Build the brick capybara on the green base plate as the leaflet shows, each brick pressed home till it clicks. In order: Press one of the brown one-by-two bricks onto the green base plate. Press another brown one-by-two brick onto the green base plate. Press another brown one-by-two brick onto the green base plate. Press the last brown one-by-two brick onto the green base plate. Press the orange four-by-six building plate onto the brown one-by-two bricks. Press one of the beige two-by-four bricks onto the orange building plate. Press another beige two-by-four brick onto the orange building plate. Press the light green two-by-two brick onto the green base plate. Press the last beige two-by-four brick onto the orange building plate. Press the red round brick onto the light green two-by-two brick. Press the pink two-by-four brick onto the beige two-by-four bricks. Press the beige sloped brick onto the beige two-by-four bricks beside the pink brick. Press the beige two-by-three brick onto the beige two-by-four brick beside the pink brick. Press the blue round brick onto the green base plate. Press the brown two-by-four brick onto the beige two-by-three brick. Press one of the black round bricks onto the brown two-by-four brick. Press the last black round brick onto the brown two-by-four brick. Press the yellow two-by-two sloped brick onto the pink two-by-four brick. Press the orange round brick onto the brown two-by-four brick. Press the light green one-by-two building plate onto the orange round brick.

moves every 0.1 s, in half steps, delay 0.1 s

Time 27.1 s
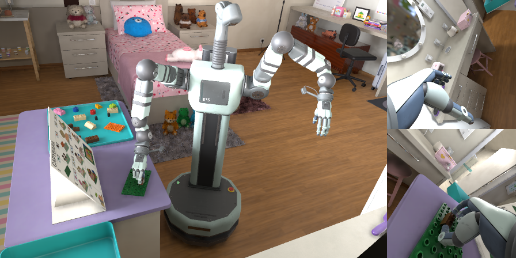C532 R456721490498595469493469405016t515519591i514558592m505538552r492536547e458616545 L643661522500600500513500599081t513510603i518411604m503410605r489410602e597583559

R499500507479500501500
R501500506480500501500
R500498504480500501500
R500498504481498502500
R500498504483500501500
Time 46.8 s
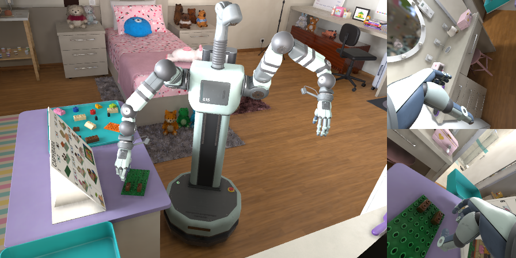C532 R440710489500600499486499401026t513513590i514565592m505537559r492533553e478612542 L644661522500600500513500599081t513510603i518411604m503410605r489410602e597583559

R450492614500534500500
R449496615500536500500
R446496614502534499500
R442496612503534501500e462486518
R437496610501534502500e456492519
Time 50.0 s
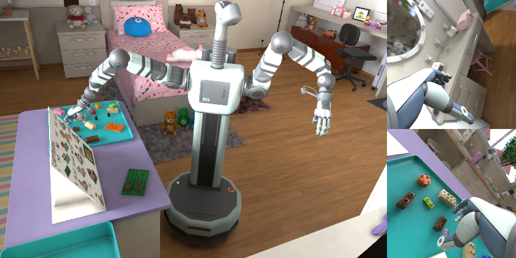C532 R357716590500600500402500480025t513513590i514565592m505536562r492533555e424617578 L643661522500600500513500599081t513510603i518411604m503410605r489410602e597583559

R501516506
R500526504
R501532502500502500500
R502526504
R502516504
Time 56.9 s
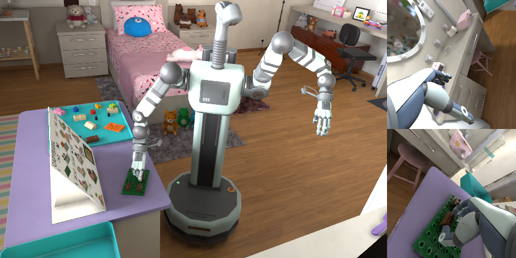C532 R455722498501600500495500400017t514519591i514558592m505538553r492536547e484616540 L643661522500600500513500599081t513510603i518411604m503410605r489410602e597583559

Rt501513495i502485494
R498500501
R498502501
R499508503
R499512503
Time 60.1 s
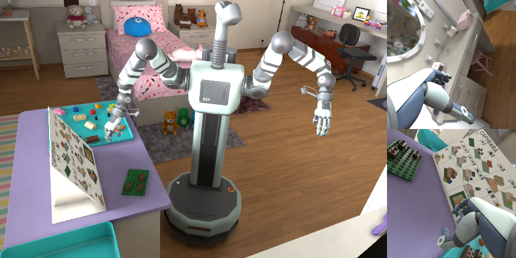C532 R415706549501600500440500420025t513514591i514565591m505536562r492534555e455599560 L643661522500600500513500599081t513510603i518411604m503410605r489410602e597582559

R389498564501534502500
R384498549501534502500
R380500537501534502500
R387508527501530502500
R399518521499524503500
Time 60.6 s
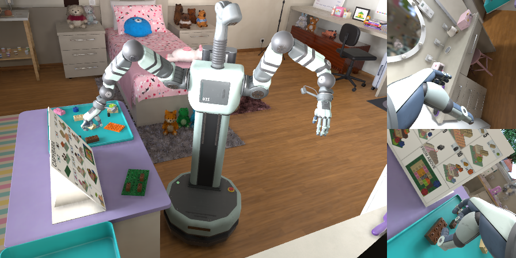C532 R384706565501600500417501444025t513514591i514565591m505536562r492534555e440604567 L643661522500600500513500599081t513510603i518411604m503410605r489410602e597582559

R425530516499516503500
R452538512501508502500
R478532506
R496522502
R503510501
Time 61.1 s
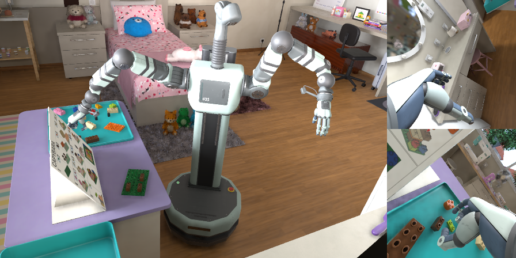C532 R365715569500600500410501456025t513514591i514565591m505536562r492534555e430615570 L643661522500600500513500599081t513510603i518411604m503410605r489410602e597582559

hold
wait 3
R503498501
R504498500
hold
hold
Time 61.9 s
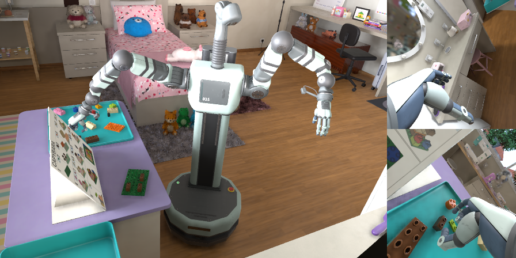C532 R365716569500600500410500456025t513514591i514565591m505536562r492534555e429616569 L643661522500600500513500599081t513510603i518411604m503410605r489410602e597582559

hold
R499506503
R499514503500502500500
R499524503
R499532503
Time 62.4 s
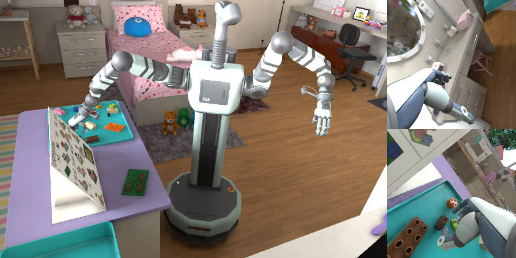C532 R365719569500600501410500456025t513514591i514565591m505536562r492534555e429617569 L643661522500600500513500599081t513510603i518411604m503410605r489410602e597582559

R500526504
R501514502
R503506501
hold
hold
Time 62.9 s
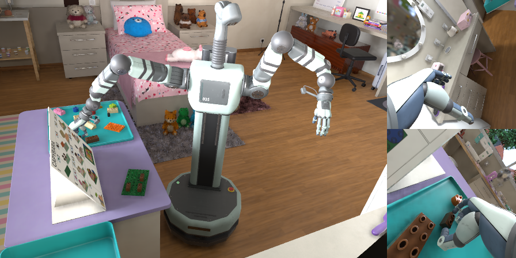C532 R365724569500600500410500456025t513514591i514565591m505536562r492534555e426621570 L643661522500600500513500599081t513510603i518411604m503410605r489410602e597582559

hold
Rt501503500i500497500
Rt501504500i500495501
hold
Rt500503500i500495500
Ri501495500
Rt500499500i500499500
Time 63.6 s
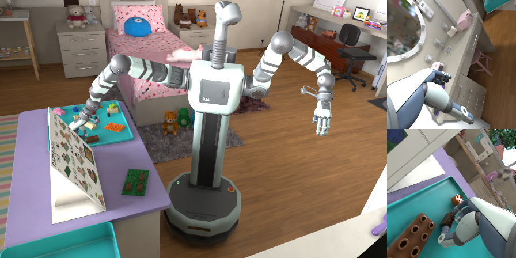C532 R365724569500600500410500456018t514518591i514560592m505536562r492534555e426621570 L643661522500600500513500599081t513510603i518411604m503410605r489410602e597582559

Rt500500499i501497498m500500499
Rt500504498i501495497m500500498r500500498
Rt500507498i501493497m500500497
Rm500500497r500500498
R501490502t501508498i501492498m500500497r500500498
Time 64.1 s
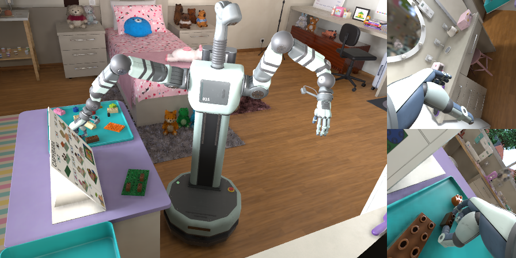C532 R365724569500600500410500456017t514518590i514558591m505536560r492534554e426621570 L643661522500600500513500599081t513510603i518411604m503411605r489410602e597582559

R501478502m500500497r500500498
R505458502r500500498
R512436501498498501500i501491497m500500497r500500498
R538430500498492501500
R572440499500482500500m500500498r500500498
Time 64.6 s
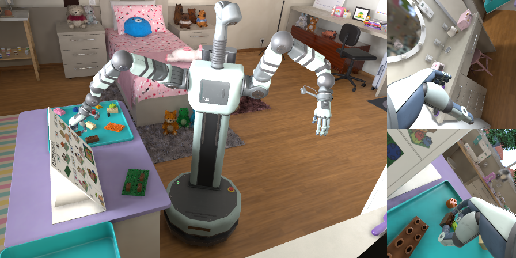C532 R366715569500600500410500456016t514519591i514559592m506536556r492534551e430615570 L643661522500600500513500599081t513510603i518411604m503410605r489410602e597582559

R601460494502474499500
R619482490500468500500m500501498r500501498
R625496478499462498500
R621500465499462498500
R613502449500462500500
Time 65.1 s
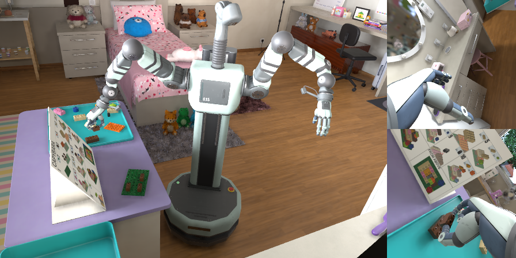C532 R394706565500600500425499434016t514519591i514559592m506537553r492535548e441602568 L643661522500600500513500599081t513510603i518411604m503410605r489410602e597582559

R607502431502462499500r500501499
R595502415501462497500e563496455
R581502404499462498500e567504450
R570502396500462500500
R561502391500462500500
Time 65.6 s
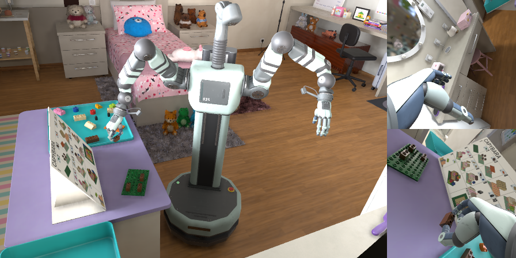C532 R421706544500600500454500411016t514519591i514559592m506537553r492536547e457599558 L643661522500600500513500599081t513510603i518411604m503410605r489410602e597583559

R558500388499462498500
R555502387499464498500
R552506391499466498500
R548510402497472499500
R538518422498480501500
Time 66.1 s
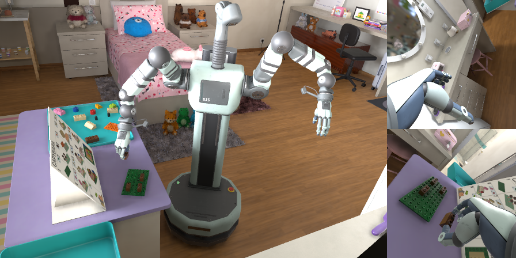C532 R437707513500600500487500401016t514519591i514559592m506537553r492536547e472604549 L643661522500600500513500599081t513510603i518411604m503410605r489410602e597583559

R528528442500488500500
R517530465500494500500
R507524486
R501514497
R499506503497500499500
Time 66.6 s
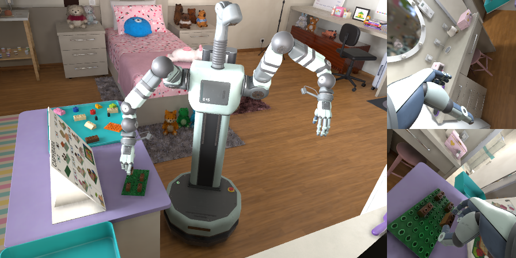C532 R444714498500600500498500400016t514519591i514559592m506537553r492536547e475611543 L643661522500600500513500599081t513510603i518411604m503410605r489410602e597583559

hold
hold
hold
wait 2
R497500504
hold
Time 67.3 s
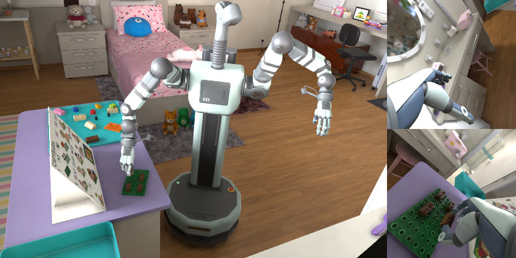C532 R444715498500600499498499400016t514519591i514559592m506537553r492536547e474612543 L643661522500600500513500599081t513510603i518411604m503410605r489410602e597583559

hold
hold
R501508502
R501518502
R498522501501500502500e500524487
R498524501e500524487
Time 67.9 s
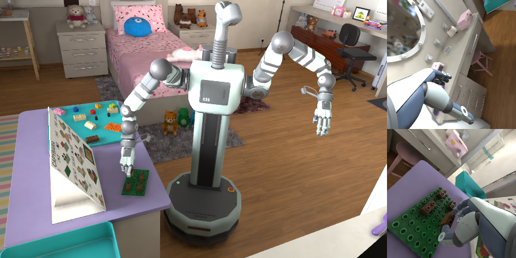C532 R444717498500600499498499400016t514519591i514559592m506537553r492536547e473614542 L644661522500600500513500599081t513510603i518411604m503410605r489410602e597583559

R500518500500498500500e498518492
R499510503
R499504503500500500500
hold
hold
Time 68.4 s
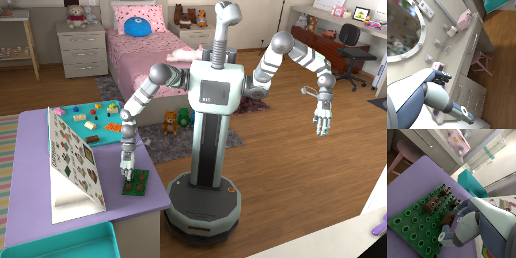C532 R443722498500600500499500400016t514519591i514559592m506537553r492536547e473617540 L643661522500600500513500599081t513510603i518411604m503410605r489410602e597583559

R499502503t500509497i502489496
R499504503t500511496i502487495
R499506503t500512495i503486494
R499510503
R501512502t500512496
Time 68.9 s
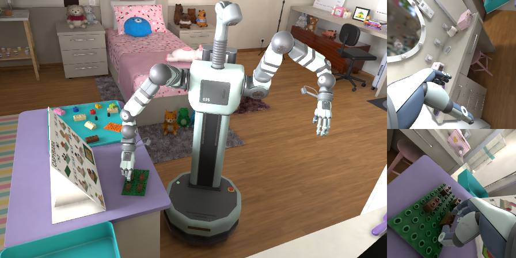C532 R443722498500600500499500400016t514519590i514559592m506537553r492536547e473618540 L644661522500600500513500599081t513510603i518411604m503410605r489410602e597583559

R501512502
hold
R501510502
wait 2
R498506501t500506498i500493498
R498500501t500501500i500499500
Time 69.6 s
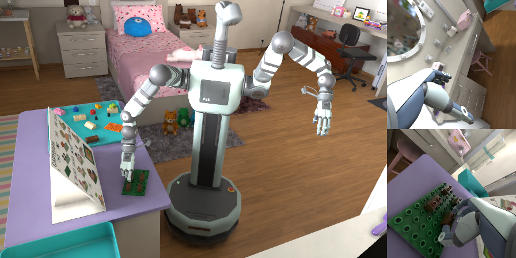C532 R443723498499600500499500400016t514519590i515558591m506537553r492536547e473619539 L644661522500600500513500599081t513510603i518411604m503410605r489410602e597583559

R498498501t500499500i500501500
R498496501
R499494503t499498500i500501500
R501490502i500501500
R501482502t499495500i500505500
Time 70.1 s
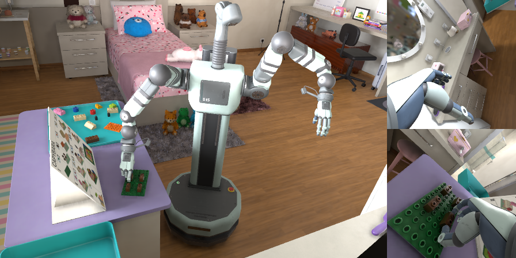C532 R443722498500600500499500400019t514517591i515560592m506537553r492536547e473618540 L643661522500600500513500599081t513510603i518411604m503410605r489410602e597583559

R497470504i499505500m500499505r500499504
R492452511500506500500t500498500
R484440523500516500500i499501500m500500505r500499505
R470446545500530500500i499500500m500500505r500499504
R457462563500544500500m500500504r500499504
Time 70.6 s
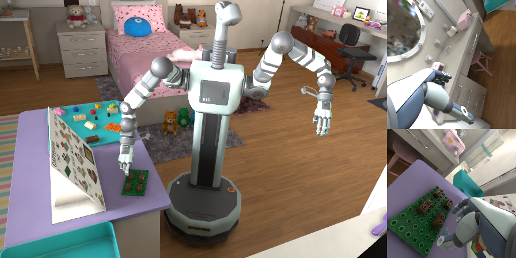C532 R441712500500600500493500400025t513513591i514565592m506536558r492535551e475610544 L643661522500600500513500599081t513510603i518411604m503410605r489410602e597583559

R450480568498552501500m500500503
R452492567498556501500
R451496565500556500500e521498499
R453498564500556500500
R452498567498556501500
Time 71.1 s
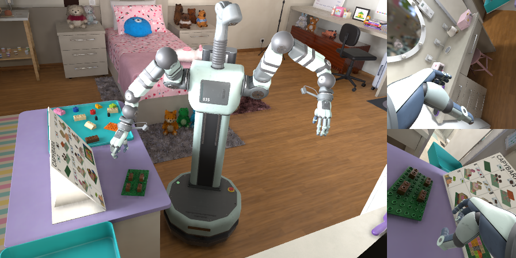C532 R429707518500600499447499415025t514514591i513565592m506536562r492534555e479603548 L643661522500600500513500599081t513510603i518411604m503410605r489410602e597583559

R452498567499556503500
R452498567501556502500
R454496566500556500500
R457496567498556501500
R458498571499556503500
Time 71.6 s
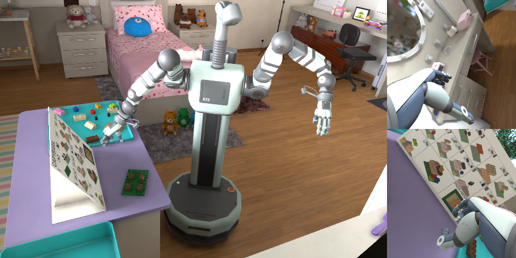C532 R416706536499600499411499455025t514514591i513565592m506536562r492534555e481604547 L643661522500600500513500599081t513510603i518411604m503410605r489410602e597583559

R461498572500556500500
R465498572500556500500
R469498575500556500500
R473498577501556502500e485514492
R480500578501556502500e483514493
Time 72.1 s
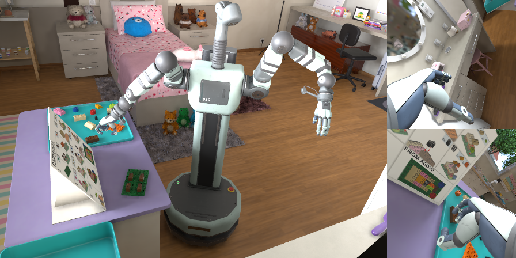C532 R406706556498600500400498508025t514514591i513565592m506536562r492534555e478606546 L643661522500600500513500599081t513510603i518411604m503410605r489410602e597583559

R484500578500556500500e477508498
R491498579498556501500
R497498581501556502500
R503500581501556502500
R507504581500556500500
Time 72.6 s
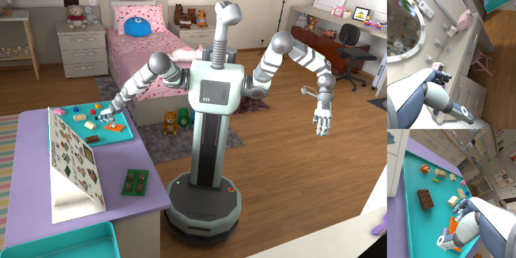C532 R403706578498600501419497559025t514514591i513565592m506536562r492534555e471608546 L643661522500600500513500599081t513510603i518411604m503410605r489410602e597583559

R508512582500552500500
R508520582500546500500
R509530565500530500500
R505538544500516500500
R502534523
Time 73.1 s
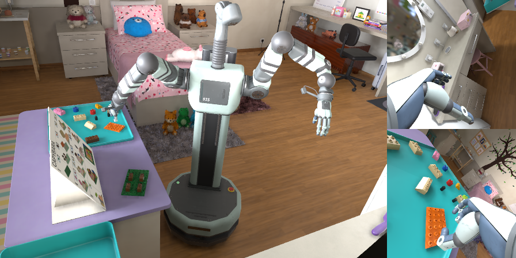C532 R405711599498600502452497588025t514514591i513565592m506536562r492534555e458611548 L643661522500600500513500599081t513510603i518411604m503410605r489410602e597583559

R502522508500502500500
R502510504
R501502502
hold
hold
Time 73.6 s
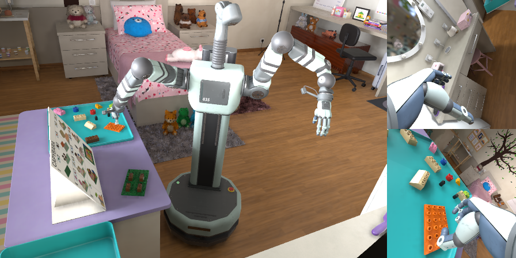C532 R405716602498600502455497589025t514514591i513565592m506536562r492534555e453615548 L643661522500600500513500599081t513510603i518411604m503410605r489410602e597583559

hold
hold
R502500499
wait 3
R501510502t500503500i500497500
R499520503i500497499
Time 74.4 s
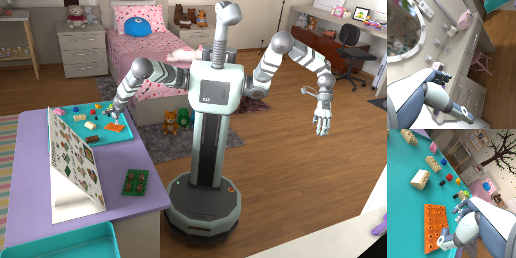C532 R406716602498600502455497589025t514514591i513565592m506536562r492534555e453615548 L643661522500600500513500599081t513510603i518411604m503410605r489410602e597583559

R496530502t500501500i500499500
R497538499i500499500
R498532501t500504499i501494499m500500499r500500499
R499518503t500499500i500499500m500500501r500500501
R501508502t500502500i500498500m500500501
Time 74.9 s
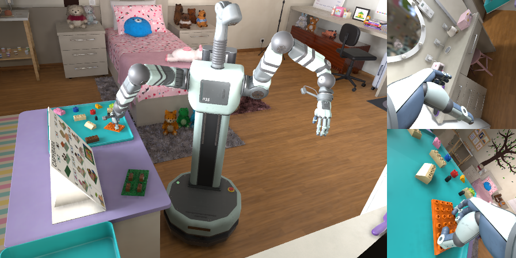C532 R405724602498600502455497589020t514516590i514561591m506536562r492534555e450622546 L643661522500600500513500599081t513510603i518411604m503410605r489410602e597583559

R503506501501500497500t500499501i499503501r500500501
Ri500502500
hold
R501506502500500500500
R500504500t500499502
